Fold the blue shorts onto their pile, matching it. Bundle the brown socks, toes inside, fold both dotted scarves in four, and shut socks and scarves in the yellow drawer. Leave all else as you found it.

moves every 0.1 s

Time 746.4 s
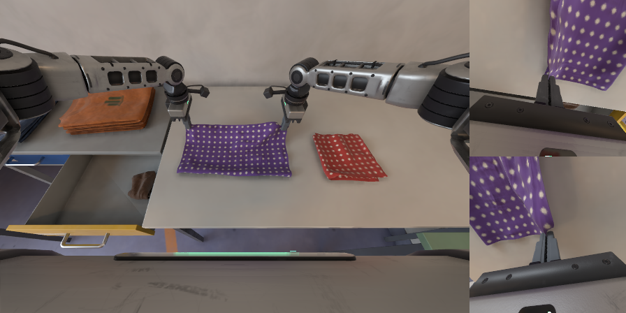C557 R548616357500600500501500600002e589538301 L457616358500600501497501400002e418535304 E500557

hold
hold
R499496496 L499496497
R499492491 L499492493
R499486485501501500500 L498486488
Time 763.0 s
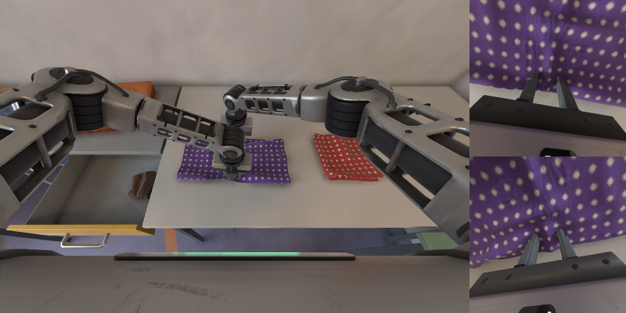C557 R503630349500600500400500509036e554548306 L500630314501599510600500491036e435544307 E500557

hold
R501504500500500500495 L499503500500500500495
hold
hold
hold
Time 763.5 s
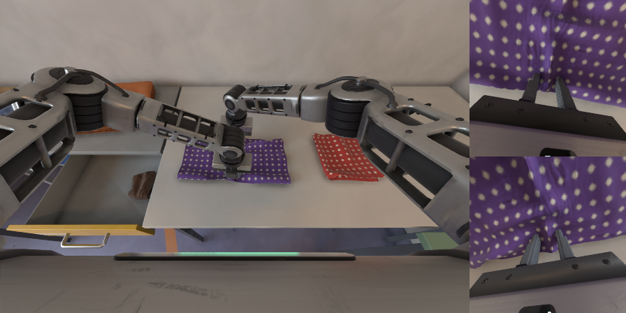C557 R503630349500600500400500509031e554548306 L500630314501599510600500491032e435544307 E500557

R501504500499500500495 L500503500500500500495
hold
R500504499
hold
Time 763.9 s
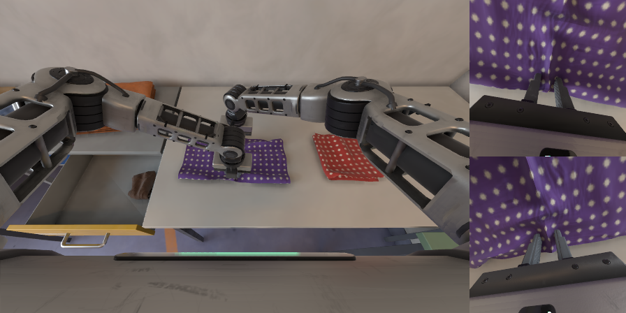C557 R503630349500600500400500509027e554548306 L500630314501599511600500491027e435544307 E500557

R500503499500499500495 L499503500500500500495
hold
hold
hold
R501503500499500500495 L499503500499499500495
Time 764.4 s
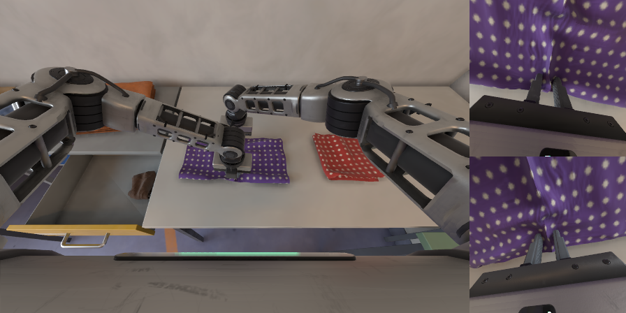C557 R503630349500600500400500508022e554548306 L500630314501599511600500491022e435544307 E500557

hold
L499503500500500500500
hold
R500503500500500500495 L499503500500500500495
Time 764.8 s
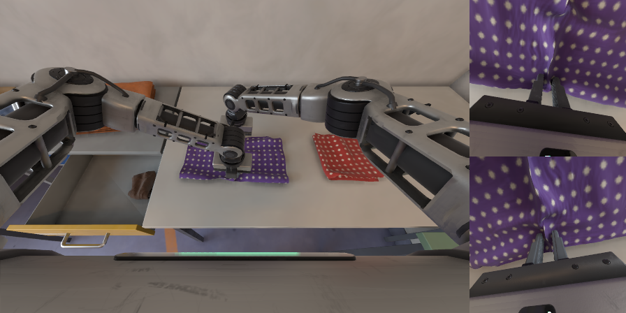C557 R503630349500600500400500508018e554548306 L500630314501599510600500491017e435544307 E500557

hold
hold
hold
R501503499500500500496 L499503500500500500496
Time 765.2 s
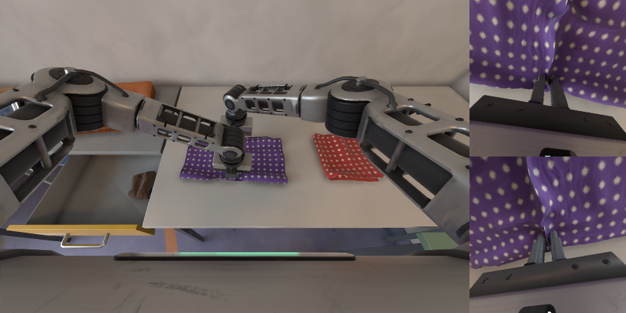C557 R503630349500600500400500508013e554548306 L500630314501599510600500491013e435544307 E500557

hold
hold
hold
R500503500499500500497 L500503500500500500497
hold
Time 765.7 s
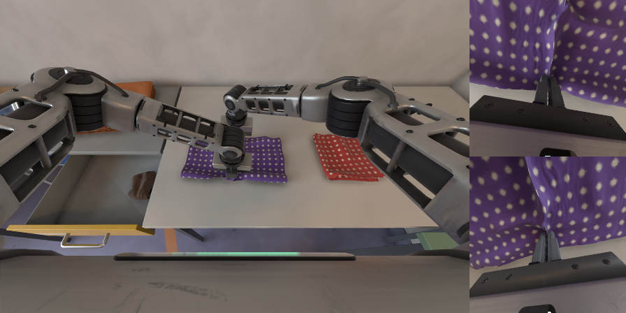C557 R502630349500600500400500508003e554548306 L500630314501599511600500491004e435544307 E500557

R501503500500500500504 L499503500499500500503
hold
hold
hold
R500500500 L500500500
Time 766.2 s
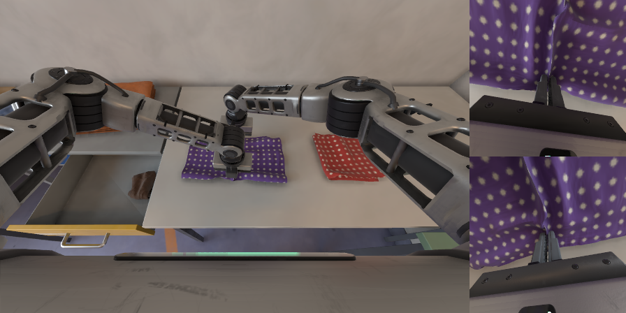C557 R502630349499600500400499508005e555548306 L500630315501599510600500491005e434544307 E500557

hold
R500501501
L500501500
hold
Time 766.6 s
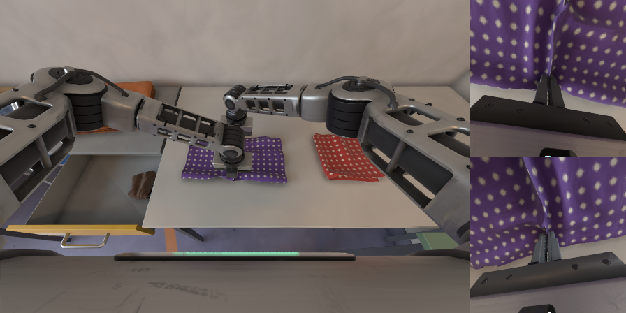C557 R502630349500600500400500508005e554548306 L500630314501600510600500491004e435544307 E500557

hold
R500501500500500500497 L500501500500500500497
hold
L500501500500500500504
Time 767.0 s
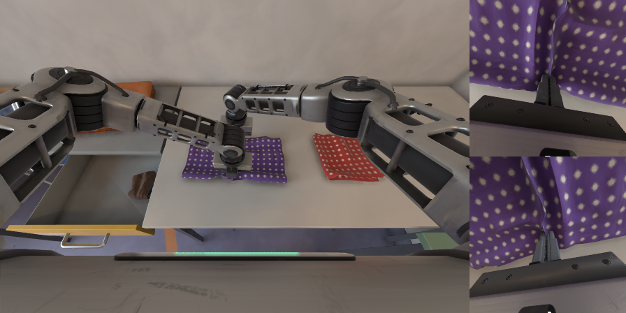C557 R502630348500600500400500508002e554548306 L500630314501599510600500491002e435544307 E500557

R500501500500500500504
R500501500500500500495 L500501500500500500495
hold
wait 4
R500499500 L499501500
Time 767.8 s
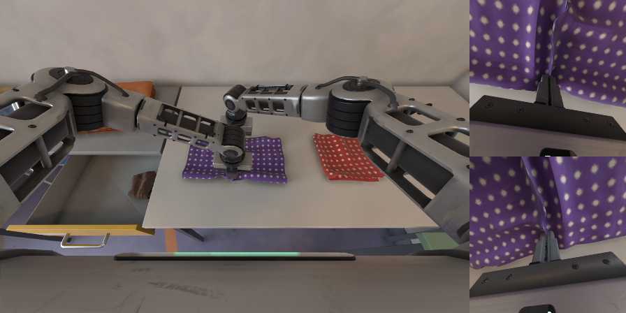C557 R502630348500600500400500508002e555548306 L500630314501599510600500491002e435544307 E500557

R500497499
R500495498
R500494496 L499501500
R501495495
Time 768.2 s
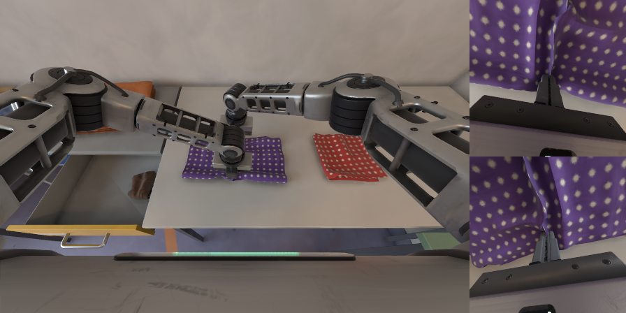C557 R502629348500600500400500508002e556547306 L500630314501600510600500491002e434544307 E500557

R500498493
R499501490
R499503489 L499501500
R499503489
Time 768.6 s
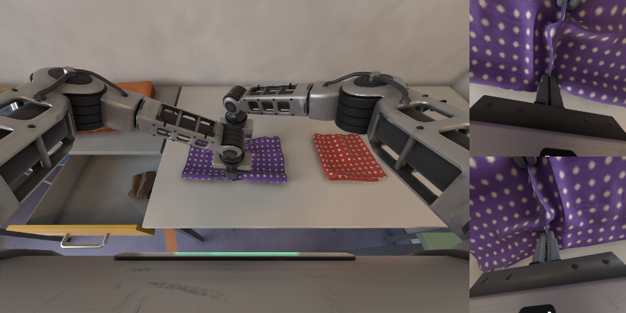C557 R502628343500600500400500508002e559547307 L500630314501600510600500491002e434544307 E500557

R499504491500501500510 L499501500500500500510
R499503495500500500508 L500501500500500500508
hold
hold
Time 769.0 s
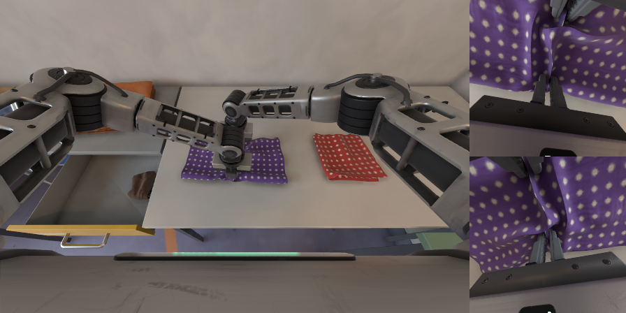C557 R502629341500600501400500508010e560547306 L500630314501600510600500491010e434544306 E500557

R500500500500500500513 L500501500500500500514
hold
R500501500
hold
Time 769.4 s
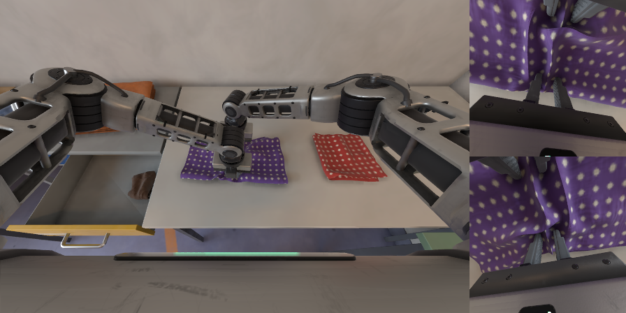C557 R502629341500600501400500508023e560547306 L500630314501600510600500491024e434544307 E500557

hold
hold
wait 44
R500500500500500500513 L500500500500500500513
hold
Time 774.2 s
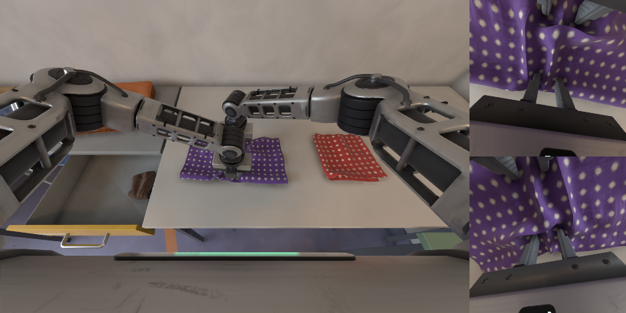C557 R502630341500600501400500508036e560547306 L500630314501600510600500491029e434544306 E500557

hold
hold
R500500500500500500510 L500500500500500500509
hold
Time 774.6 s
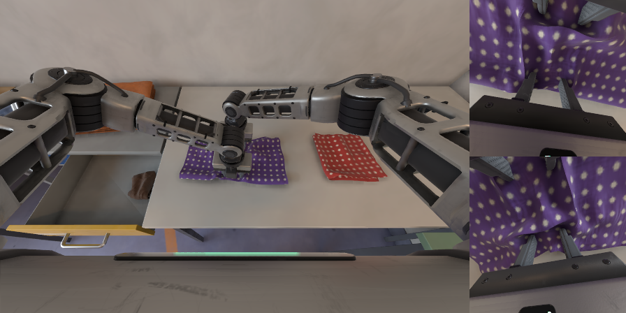C557 R502630341500600501400500508046e560547306 L500630314501600510600500491045e434544307 E500557

R500498500 L500498500
R500492501 L499491500
R500485502 L499483499
R501481503 L500480498
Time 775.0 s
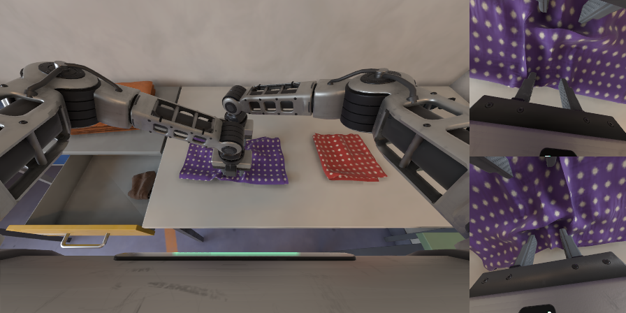C557 R502626341500600501400500508046e560545307 L500626314501600510600500491046e433542307 E500557

R501481504 L500481497
R501488505 L500487497
R500495506 L499494497
R500499509 L499499495
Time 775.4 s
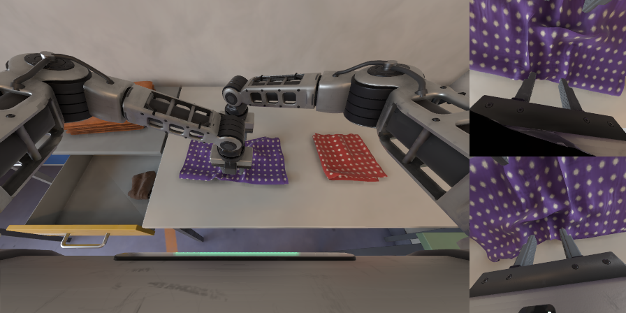C557 R502621344500600501400500508046e561543307 L500621312501600510600500491046e432539307 E500557

R501499512 L500500494
R501500513 L500501494
R501501512 L500501495
R501501510 L499500496
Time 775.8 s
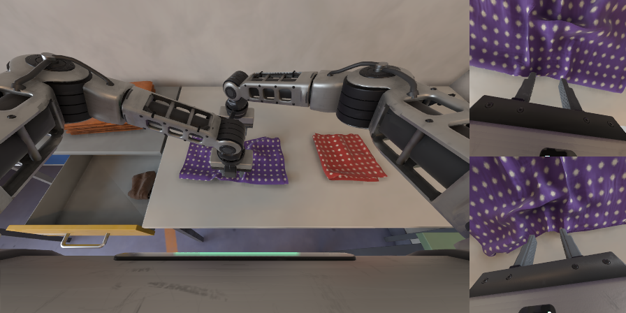C557 R503621349500600500400500508046e558543307 L500621310501600510600500491046e432540307 E500557

R501500507 L499500497
L500500499
R500500501
Re499496501
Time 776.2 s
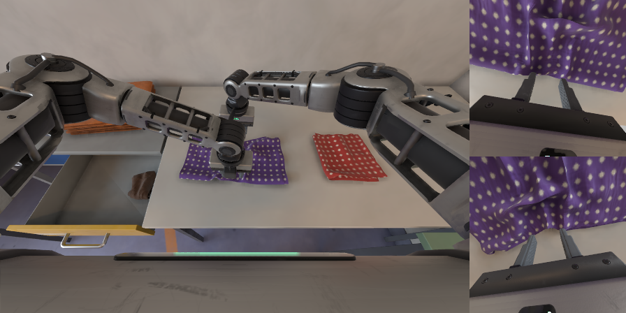C557 R503621350500600500400500508046e557544307 L499621309501600510600500491046e432540307 E500557

hold
hold
R499502499 L500502500
R500504499 L500504500
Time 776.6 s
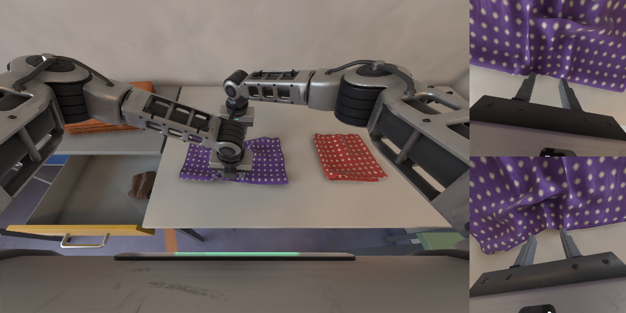C557 R503621350500600501400500508046e557543308 L499621309501600510600500491046e432540307 E500557

R500507498 L500507500e502502500
R500509497 L500509500e503502500
R500511496 L500510500
R500512496 L500511499
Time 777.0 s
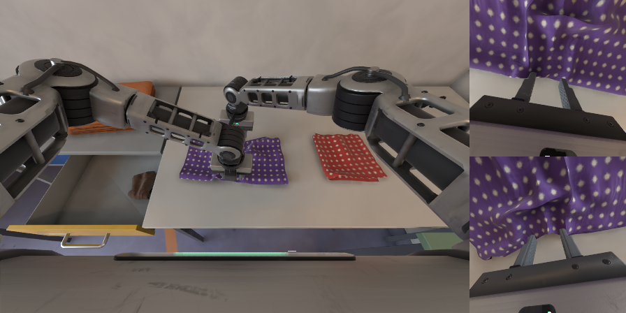C557 R503625349500600501400500508046e556545307 L499625309501600510600500491046e433541307 E500557

R500512496 L500512499
R499512496 L500511500
R500510497 L500510501
R500509497 L500509500
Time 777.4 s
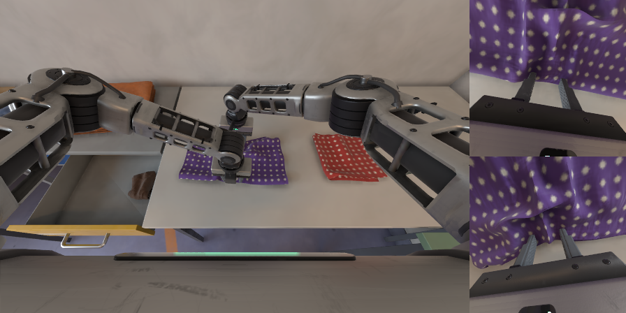C557 R503630348500600501400500508046e556548306 L499630309501600510600500491046e433544306 E500557

R500507497 L500506500
R500505498 L500504500
R500505498499500500500
L500504500500500500500
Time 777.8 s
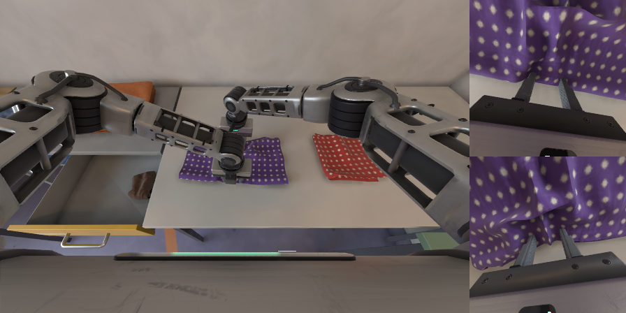C557 R503631348500600501400500509046e556548306 L499631310501599510600500491046e434545306 E500557

hold
hold
R500505498499500500495 L500504500500500499496
hold
hold
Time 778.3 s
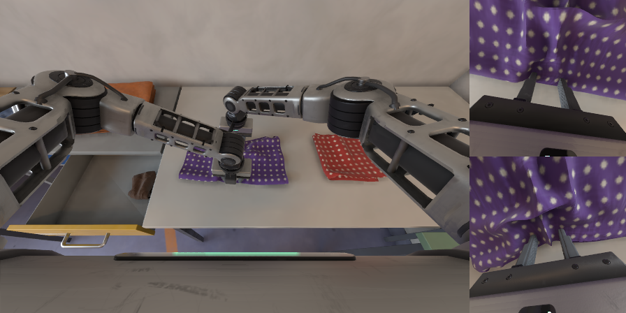C557 R503631348500600501400500509041e555548306 L499631310501599510600500491042e434545306 E500557

hold
R500505498499500500496 L500504500500500500495
hold
hold
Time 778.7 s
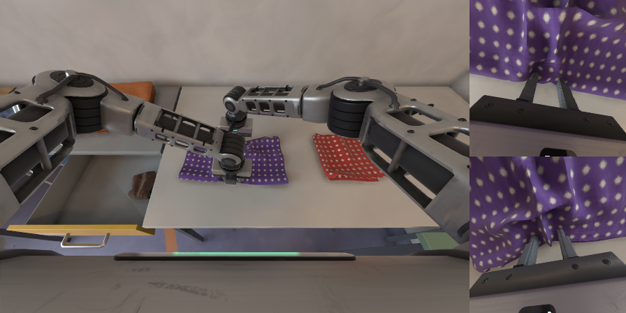C557 R503631348500600501400500509038e555548306 L499631310501599511600500491037e434545307 E500557

hold
R501505499499500500496 L500504500499500500496
hold
hold
hold
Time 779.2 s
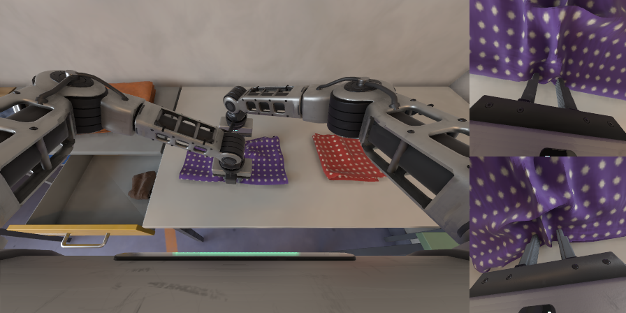C557 R503631348500600500400500509034e555548306 L500631310501600510600500491033e434545307 E500557

R501505499500500500495 L500503500500500499496
hold
hold
L500503500500500500500
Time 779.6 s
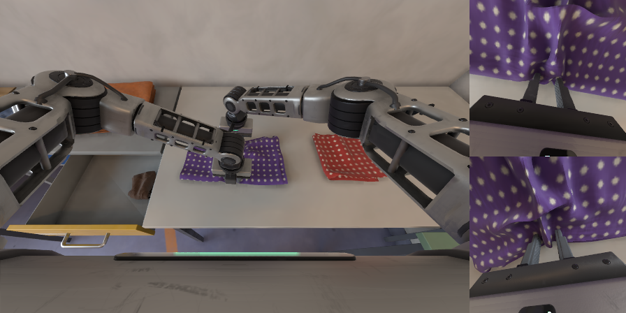C557 R503631347500600501400500509029e556548306 L500631310501599510600500491029e434545306 E500557

R501505499499500500496 L500503500500500500496
hold
hold
hold
R501504499500500500496 L500503500500500500495
